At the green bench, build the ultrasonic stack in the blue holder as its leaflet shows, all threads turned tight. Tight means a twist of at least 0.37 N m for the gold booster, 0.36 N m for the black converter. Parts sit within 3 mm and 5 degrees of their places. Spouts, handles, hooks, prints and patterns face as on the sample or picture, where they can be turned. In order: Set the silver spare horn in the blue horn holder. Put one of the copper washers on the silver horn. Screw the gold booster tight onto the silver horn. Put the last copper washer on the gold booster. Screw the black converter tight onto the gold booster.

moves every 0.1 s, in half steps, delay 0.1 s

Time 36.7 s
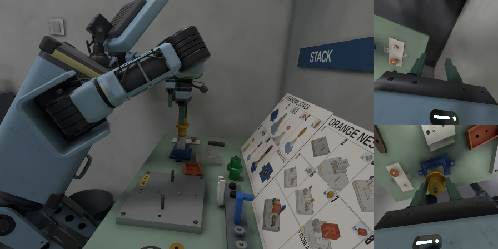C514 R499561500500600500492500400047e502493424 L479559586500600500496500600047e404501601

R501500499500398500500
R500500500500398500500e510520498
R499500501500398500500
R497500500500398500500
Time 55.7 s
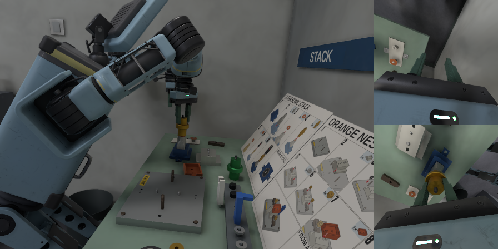C514 R499562500500600500419500441035e497486426 L479559586500600500496500600047e404501602

hold
hold
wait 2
R500500500500456500500
R500500500500414500500
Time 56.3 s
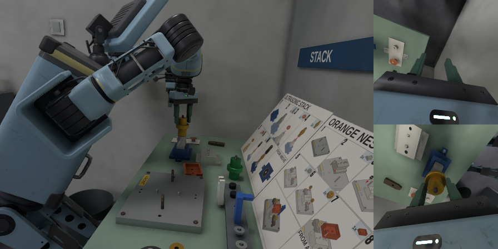C514 R499562500500600500417500445047e496485426 L479559586500600500496500600047e404501601

R501500499500400500500
R500500500500398500500
R500500500500398500500
R500500500500398500500
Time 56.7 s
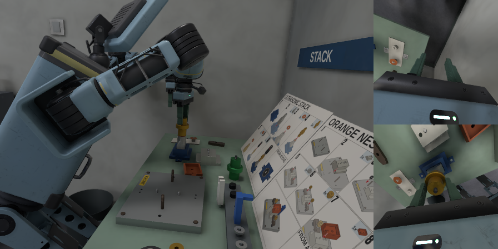C514 R499562500500600500473500404047e501491424 L479559586500600500496500600047e404501601

R500500500500398500500e511520497
R500500500501398499500
R500500500501398499500
R500500500500398500500
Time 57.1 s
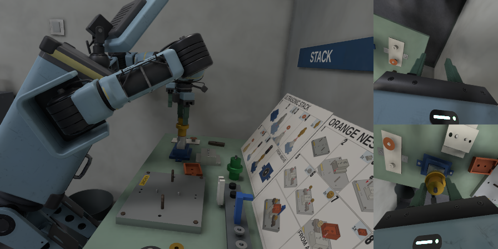C514 R499562500500600500548500412047e504497423 L479560586500600500496500600047e404501602

R500500500499398499500
R500500500499398499500
R499500501500398500500e507518501
R500500500499398501500
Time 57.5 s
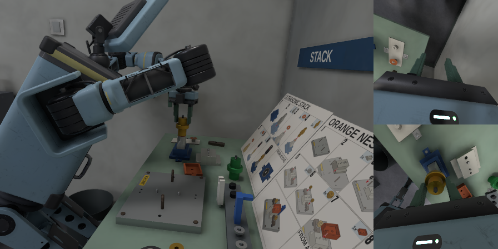C514 R499562500501600500596499472047e506503423 L479559586500600500496500600047e404501601

R500500500500398500500
R500500500500398500500
R500500500500398500500
R500500500500398500500e504514501
